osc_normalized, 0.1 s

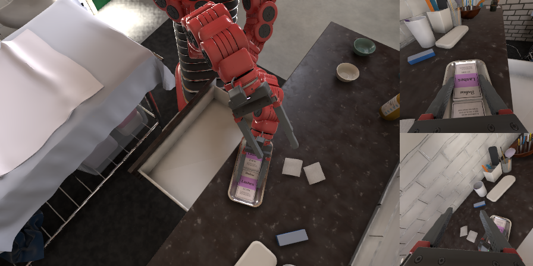R 774 50 468, 74 38 -56, -1 -82 -57, 67. L 785 33 172, 76 -34 -55, -41 -91 0, 59. Camera 918 -109 941, -39 0 -92, 12 99 -5

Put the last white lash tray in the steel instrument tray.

[0.000, 0.000, 0.000, 0.000, 0.000, 0.000, -0.67, -0.001, 0.000, -0.002, -0.004, -0.003, 0.002, -0.84]
